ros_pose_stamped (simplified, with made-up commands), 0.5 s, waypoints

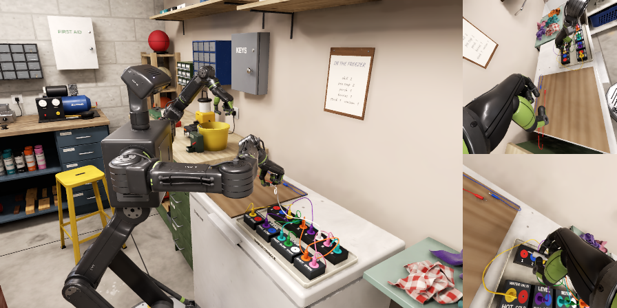R 500 69 152, 1 2 -100, 94 33 1, 1, tips 18 35 106, 19 56 108, 6 45 63, -10 41 56, -22 42 51. L 300 398 368, -1 0 -100, -87 49 1, 12, tips 17 -28 107, 17 -66 108, 6 -44 74, -10 -40 66, -21 -39 60. Base. Camera 342 -1007 686, 0 94 -34, 100 0 0
right_pose: {position: {x: 0.5000, y: 0.0685, z: 0.1522}, orientation: {x: -0.577, y: -0.816, z: -0.009, w: 0.002}}
right_gripper: {position: 0.0006}
right_thumb: {thumb_x: 0.0177, thumb_y: 0.0346, thumb_z: 0.1060}
right_index: {index_x: 0.0185, index_y: 0.0558, index_z: 0.1082}
right_middle: {middle_x: 0.0062, middle_y: 0.0446, middle_z: 0.0627}
right_ring: {ring_x: -0.0096, ring_y: 0.0414, ring_z: 0.0565}
right_little: {little_x: -0.0219, little_y: 0.0417, little_z: 0.0511}
left_pose: {position: {x: 0.3001, y: 0.3985, z: 0.3677}, orientation: {x: 0.503, y: -0.864, z: -0.002, w: 0.004}}
left_gripper: {position: 0.0118}
left_thumb: {thumb_x: 0.0173, thumb_y: -0.0279, thumb_z: 0.1066}
left_index: {index_x: 0.0174, index_y: -0.0657, index_z: 0.1076}
left_middle: {middle_x: 0.0065, middle_y: -0.0436, middle_z: 0.0744}
left_ring: {ring_x: -0.0098, ring_y: -0.0403, ring_z: 0.0658}
left_little: {little_x: -0.0213, little_y: -0.0391, little_z: 0.0596}
base: {forward: 0.0000, left: 0.0000, turn_left: 0.000}

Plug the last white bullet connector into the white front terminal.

right_pose: {position: {x: 0.5315, y: -0.0472, z: 0.1522}, orientation: {x: -0.496, y: -0.860, z: 0.057, w: -0.107}}
right_gripper: {position: 0.0003}
right_thumb: {thumb_x: 0.0188, thumb_y: 0.0376, thumb_z: 0.1050}
right_index: {index_x: 0.0196, index_y: 0.0518, index_z: 0.1062}
right_middle: {middle_x: 0.0063, middle_y: 0.0448, middle_z: 0.0636}
right_ring: {ring_x: -0.0102, ring_y: 0.0428, ring_z: 0.0567}
right_little: {little_x: -0.0216, little_y: 0.0419, little_z: 0.0508}
left_pose: {position: {x: 0.3002, y: 0.3985, z: 0.3677}, orientation: {x: 0.503, y: -0.865, z: -0.002, w: 0.004}}
left_gripper: {position: 0.0116}
left_thumb: {thumb_x: 0.0176, thumb_y: -0.0272, thumb_z: 0.1066}
left_index: {index_x: 0.0180, index_y: -0.0656, index_z: 0.1078}
left_middle: {middle_x: 0.0065, middle_y: -0.0437, middle_z: 0.0745}
left_ring: {ring_x: -0.0098, ring_y: -0.0402, ring_z: 0.0658}
left_little: {little_x: -0.0213, little_y: -0.0392, little_z: 0.0596}
